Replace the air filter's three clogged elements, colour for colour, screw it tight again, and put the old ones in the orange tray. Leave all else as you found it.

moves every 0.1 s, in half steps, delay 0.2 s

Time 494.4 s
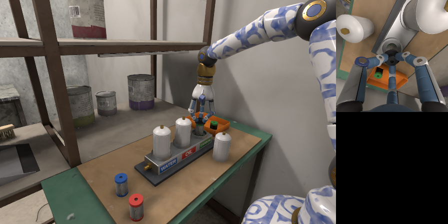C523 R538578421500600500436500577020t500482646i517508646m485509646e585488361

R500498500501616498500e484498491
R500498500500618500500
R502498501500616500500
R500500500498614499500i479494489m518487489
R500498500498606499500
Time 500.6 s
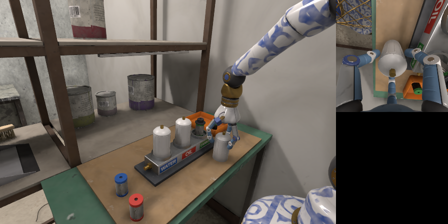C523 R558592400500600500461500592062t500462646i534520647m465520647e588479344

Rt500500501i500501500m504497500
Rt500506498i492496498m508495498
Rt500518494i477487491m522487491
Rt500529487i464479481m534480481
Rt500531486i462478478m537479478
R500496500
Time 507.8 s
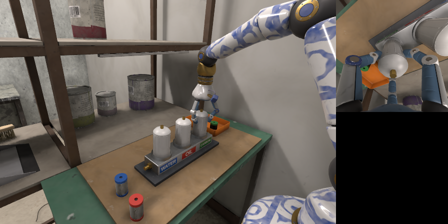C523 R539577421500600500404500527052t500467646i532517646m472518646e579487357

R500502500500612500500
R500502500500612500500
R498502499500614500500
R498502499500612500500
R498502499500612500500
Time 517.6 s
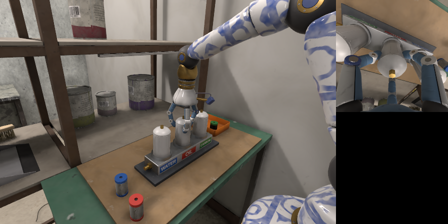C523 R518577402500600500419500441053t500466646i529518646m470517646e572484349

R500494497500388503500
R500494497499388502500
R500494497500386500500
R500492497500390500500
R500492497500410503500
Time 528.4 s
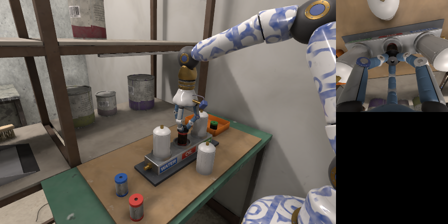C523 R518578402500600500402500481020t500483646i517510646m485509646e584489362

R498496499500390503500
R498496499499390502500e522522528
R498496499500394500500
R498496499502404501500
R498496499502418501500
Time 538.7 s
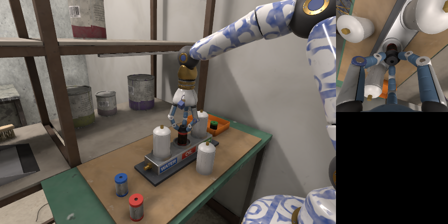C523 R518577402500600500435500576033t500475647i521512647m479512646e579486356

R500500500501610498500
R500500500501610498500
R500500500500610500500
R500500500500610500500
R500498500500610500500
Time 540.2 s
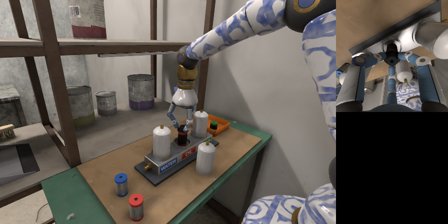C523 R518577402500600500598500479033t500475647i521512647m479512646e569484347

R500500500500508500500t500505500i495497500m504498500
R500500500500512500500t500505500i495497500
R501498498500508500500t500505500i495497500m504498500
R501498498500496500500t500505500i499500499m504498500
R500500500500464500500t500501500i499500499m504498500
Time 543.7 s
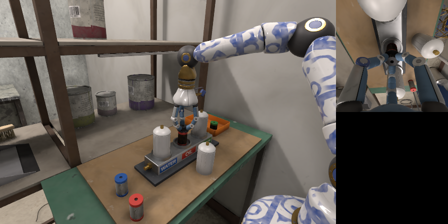C523 R518577402501600500514500401020t500483646i516508647m484509646e592498373

R500498497500510500500t500503499i495497498m504498498
R500498497500518500500t500499500i501500500m499500500
R500498500500534500500t500499500i501501500m499501500
R500498500500568500500t500499500i501501500m498501500
R500500500500602500500t500498500i501502500m498501500
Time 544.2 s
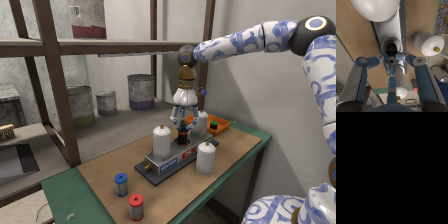C523 R518577402501600500504500400023t500480647i518508647m483510646e591497372

R501500498500616500500t500496500i504503500m496502500
R500498500498618499500t500495499i503503499e482480474
R500498500498620499500t500497499m498501500
R500500500498620499500m499500500
R500500500500618500500i500501500
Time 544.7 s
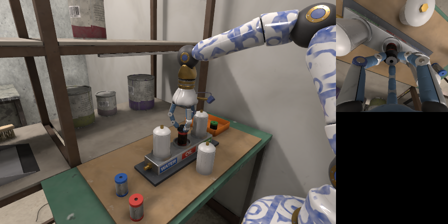C523 R518577402500600500420500440032t500476647i521511647m480512646e587492366

R500498500500618500500
R500498500500620500500e483490480
R500500500498620499500
R502500501498618499500
R500498500500618500500
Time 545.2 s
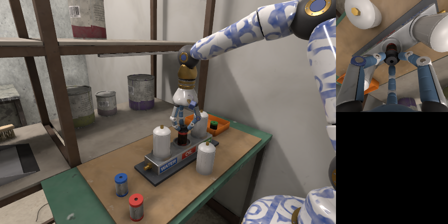C523 R518577402500600500411500546033t500475646i521513646m479512646e581487358

R500498500500618500500
R500500500498620499500
R500500500498618499500e487496488
R500500500501618498500
R502500501501620498500
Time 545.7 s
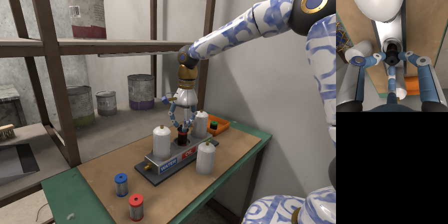C523 R518577402500600500501500600033t500475646i521513646m479512646e576485353

R500500500500620500500
R500498500500618500500
R500498500500620500500
R498500499500618500500e489498492
R500500500498618499500
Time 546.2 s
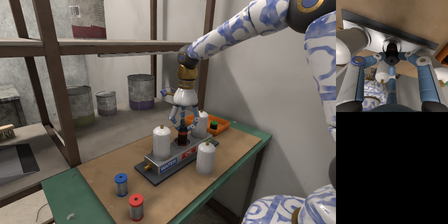C523 R518577402500600500590500543033t500475646i521513646m479512646e572484349

R502500501498610499500
R500500500501596498500
R500500500501556498500
R500500500500520500500
hold
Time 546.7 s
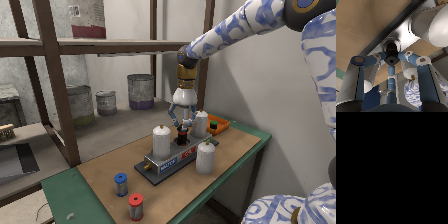C523 R518577402500600500586500450033t500475646i521513646m479512646e568484346

hold
R501500498500506500500t500502500i498499500m502499500
R501500498500514500500t500507500i496498500m504498500
R500498500t500509500
R500498500500498500500t500504500i496497500m504498500
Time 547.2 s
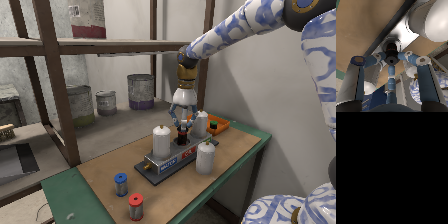C523 R518577402500600500583500444032t500476646i521512646m480512646e568484346

R500500500500468500500t500498500i496497500m504497500
R500500500500434500500t500501500i500499500m501499500
R500500500500406500500t500508497i493496496m507496496
R500500500502390501500t500515494i485491491m515492491e518502513
R502500501502384501500t500517492i480488488m521490488
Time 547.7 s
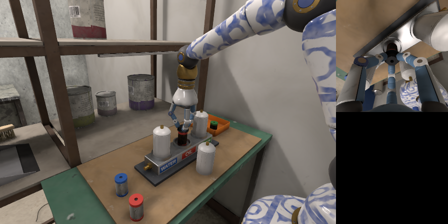C523 R518577402500600500596500472024t500480647i517510647m483509647e569484346

R502498501500382500500i482488489m520491489
R502498501500382500500m520492489
R502496501499382502500m520493489
R500496500500380500500
R500498500502380501500e519504519
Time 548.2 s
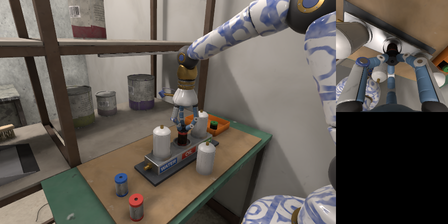C523 R518577402500600500570500572020t500483646i515510646m484507646e573484350

R500496500500380503500
R499496502499382502500
R499498502500382500500
R500496500502382501500
R498496499502382501500e522508521
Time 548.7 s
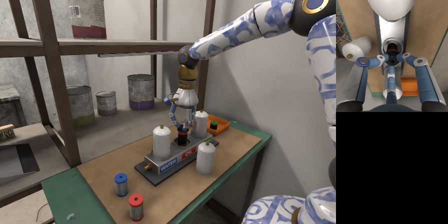C523 R518577402500600500467500594020t500483646i515511646m484507646e577486354

R498496499500380500500i483487489m520494489
R498496499500380500500
R498496499500380500500
R498496499499380502500
R500496497499382502500
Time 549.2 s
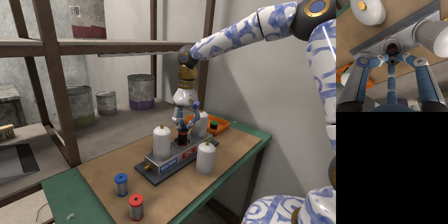C523 R518577402500600500401500512020t500483646i515510646m484507646e582488359

R500496497502382501500e524516528
R500494497502382501500
R501494496499380502500
R501494496500384500500
R502496497500398500500
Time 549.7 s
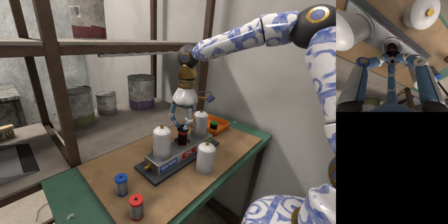C523 R518577402500600500444500417020t500483646i516510646m484508646e588492366

R501500498500418500500
R501500498500452500500
R502500497500482500500
hold
R501500498i481488489m519494491
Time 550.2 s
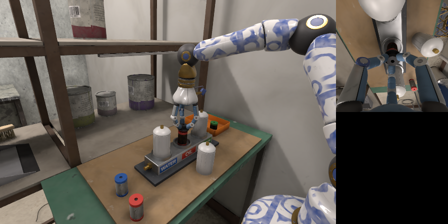C523 R518576402500600500513500401019t500483646i517510646m485508645e591496371

R501498498
R501486498
R500472500e501500498
R491470508t500512494i483491491m515495492
R479478522t500510495i486493492m512496494
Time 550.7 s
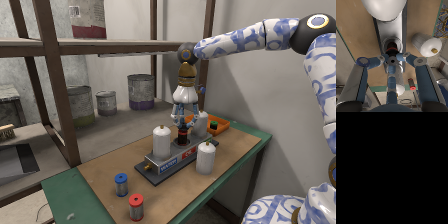C523 R518574402500600500514500401020t500483646i517510646m486509646e591496371

R464504538i485493492
R455532548i483491491m513494494
R448560554
R449576552t500511495i481490490m515493492
R451584551t500513493i479489488m517492490
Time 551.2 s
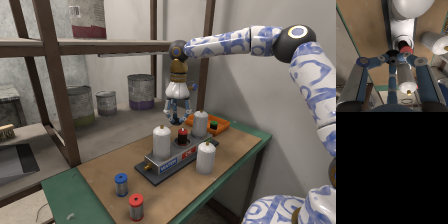C523 R510575411500600499513499401020t500484645i517510646m486510646e584502376

R453586547502502501500t500514493m518491490
R464588536i478488487
R478586523
R489568512e491540516
R496550505
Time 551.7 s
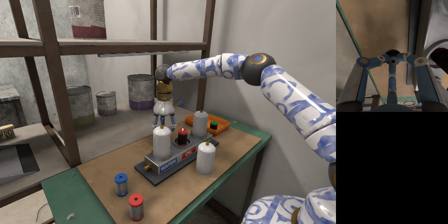C523 R498598423501600499513499401019t500484645i517511646m486509646e569521384

R500530500t500511495i481491490m515493492
R501516498t500508496i484492492m512495494
hold
Rt500509496i483492492m513494494
R500504500t501511494i481491490m515493492
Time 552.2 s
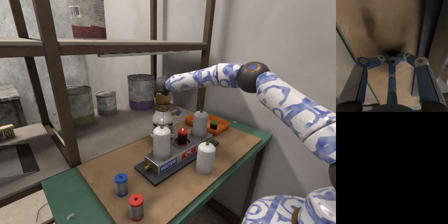C523 R497607424500600500513500401020t500484645i517511646m485509646e567527387

Rt501513494i480490489m517492491
R500500500t501514493i479489488m518492490
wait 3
R500502500500496500500t501511495i482491491m516493492
R500504500500494500500t500505498i492496497m507497497
R500502500500496500500t500499500i501500500m500501500
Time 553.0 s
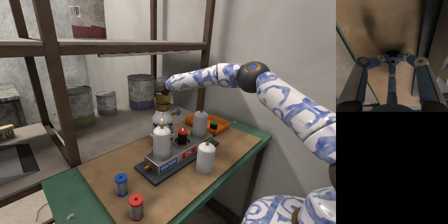C523 R497607424500600500513500401019t500484645i517511646m485509646e567527387

Rt500499500i501500500m499501500
R500500500t500498500i502501500m499501500
R501496498t500498500m498501500
R501484498t500495500i504502500m496503500
R501470498t500488500i509504500m490506500
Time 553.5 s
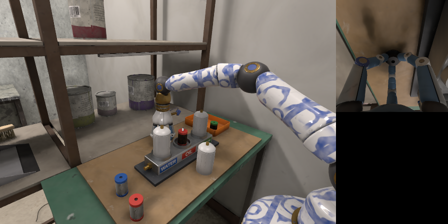C523 R497607424500600500516500401024t500482646i519512646m483510646e567527387

R505450496500502500500t500486500i511505500m489506500
R510432490500506500500t500489501i508503501
R520418480500508500500
R526412472500510500500m498501501
R532412466498512499500
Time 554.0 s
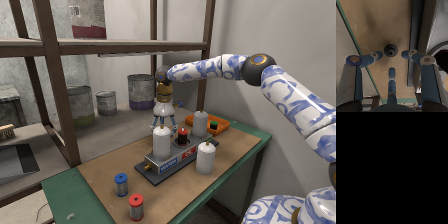C523 R499595422500600500513500401050t500467646i529517647m472516646e569521385

R537416463498512499500e542444474
R541434458498512499500e546450474
R543454455498512499500
R547476450498510499500
R549494449498508499500
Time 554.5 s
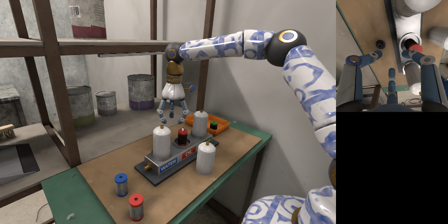C523 R508574412500600501502501400052t500466647i530517647m471517647e580505378

R538506461
R523510475
R511508488
hold
hold
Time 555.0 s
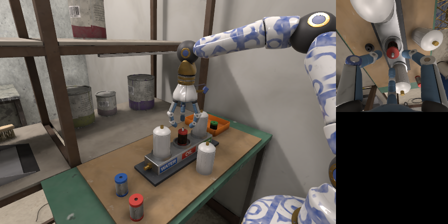C523 R518574402500600501497501400052t500466647i530517647m471517647e591495370

hold
R500512500t500505500i495497500m505497500
R500524500
R498538499t500505500i494497500m505497500
R498546499t500505500i494497500m505497500
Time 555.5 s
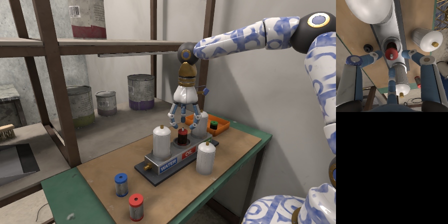C523 R518576402500600500497500400048t500468647i528516647m473516647e591495370

R500538500499502502500t500505500i494497500m505497500
R502524501t500505500i494497500m505497500
R500510500500500500500t500505500i494497500m505497500
Rt500501500i499499499m503499499
Rt500504498i494496497m506497497
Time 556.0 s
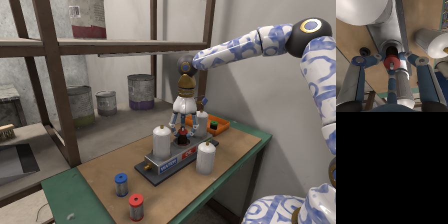C523 R518585402500600499497499400032t500476647i520512647m479512647e590498373

Rt500508496i488493494m511494494
Rt500512495i484491492m514492493
Rt500509497i487493494m512494495
Rt500509497
hold
R500498500
R500486500
R500470500
